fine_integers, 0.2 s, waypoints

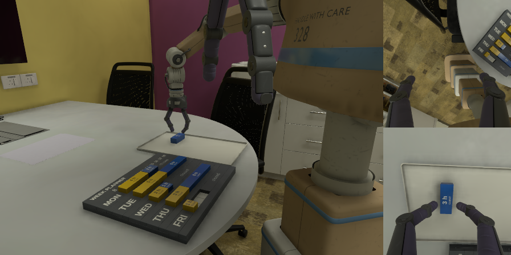R 289 -610 57, -1 0 -100, -79 62 1, 37, tips 0 -27 146, 0 26 146. L 359 197 369, 0 0 -100, 0 -100 0, 126, tips 0 75 146, 0 -74 147. Base. Camera 454 455 399, -20 -93 -30, -98 21 -1
28877,-61028,5682,13752,-28205,-86,3667,0,-2703,14561,0,2624,14641,35855,19694,36929,-31415,-12,50,12610,0,7456,14602,0,-7400,14657,0,0,0

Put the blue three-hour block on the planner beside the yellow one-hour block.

28890,-61579,5696,13737,-28184,7,3639,0,-2653,14559,0,2590,14633,35828,19682,36942,-31424,-12,37,12610,0,7456,14602,0,-7400,14657,1,0,-1
